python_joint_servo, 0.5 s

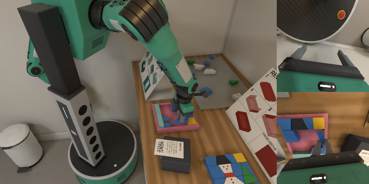R joints 64 133 -124 119 -101 35 29, 28 -625 930, -1 0 -100, -68 -73 0, 16. L joints -27 15 -26 67 1 -37 69, 84 241 467, -1 0 -100, -64 76 0, 110. Torso joints 780. Base. Camera -564 -813 1593, 63 45 -63, 55 -83 -5
right.servo_j([1.112, 2.317, -2.164, 2.075, -1.762, 0.617, 0.504])
right.gripper.move(0.016)
left.servo_j([-0.471, 0.257, -0.458, 1.167, 0.017, -0.640, 1.207])
left.gripper.move(0.110)
torso.move(0.780)
base.move(0.000, 0.000, 0.000)

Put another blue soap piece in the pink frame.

right.servo_j([1.113, 2.313, -2.165, 2.074, -1.764, 0.617, 0.507])
right.gripper.move(0.012)
